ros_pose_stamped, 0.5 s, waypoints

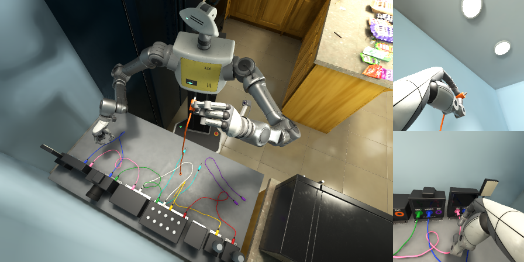R 515 -480 165, 26 26 -93, 71 -71 0, 11, tips 17 32 122, 18 70 124, 7 47 80, -11 43 72. L 615 52 834, 2 -100 7, -41 -7 -91, 0, tips 18 -43 122, 19 -65 123, 7 -48 67, -11 -47 60. Base. Camera 892 105 1229, -47 -6 -88, -20 98 4
right_pose: {position: {x: 0.5148, y: -0.4801, z: 0.1652}, orientation: {x: -0.907, y: -0.377, z: -0.175, w: 0.072}}
right_gripper: {position: 0.0106}
right_thumb: {thumb_x: 0.0166, thumb_y: 0.0317, thumb_z: 0.1218}
right_index: {index_x: 0.0179, index_y: 0.0699, index_z: 0.1236}
right_middle: {middle_x: 0.0069, middle_y: 0.0470, middle_z: 0.0799}
right_ring: {ring_x: -0.0107, ring_y: 0.0435, ring_z: 0.0715}
left_pose: {position: {x: 0.6153, y: 0.0525, z: 0.8339}, orientation: {x: 0.148, y: -0.665, z: 0.717, w: 0.145}}
left_gripper: {position: 0.0000}
left_thumb: {thumb_x: 0.0184, thumb_y: -0.0430, thumb_z: 0.1221}
left_index: {index_x: 0.0189, index_y: -0.0652, index_z: 0.1229}
left_middle: {middle_x: 0.0068, middle_y: -0.0485, middle_z: 0.0671}
left_ring: {ring_x: -0.0108, ring_y: -0.0471, ring_z: 0.0595}
base: {forward: 0.0000, left: 0.0000, turn_left: 0.000}

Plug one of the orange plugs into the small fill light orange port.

right_pose: {position: {x: 0.5146, y: -0.4803, z: 0.1652}, orientation: {x: -0.907, y: -0.375, z: -0.176, w: 0.072}}
right_gripper: {position: 0.0108}
right_thumb: {thumb_x: 0.0171, thumb_y: 0.0321, thumb_z: 0.1219}
right_index: {index_x: 0.0178, index_y: 0.0697, index_z: 0.1235}
right_middle: {middle_x: 0.0069, middle_y: 0.0472, middle_z: 0.0802}
right_ring: {ring_x: -0.0107, ring_y: 0.0432, ring_z: 0.0708}
left_pose: {position: {x: 0.6153, y: 0.0524, z: 0.9093}, orientation: {x: 0.110, y: -0.651, z: 0.738, w: 0.141}}
left_thumb: {thumb_x: 0.0232, thumb_y: -0.0790, thumb_z: 0.0968}
left_index: {index_x: 0.0277, index_y: -0.0268, index_z: 0.0927}
left_middle: {middle_x: 0.0068, middle_y: -0.0473, middle_z: 0.0684}
left_ring: {ring_x: -0.0108, ring_y: -0.0464, ring_z: 0.0599}
base: {forward: 0.0001, left: -0.0003, turn_left: 0.001}
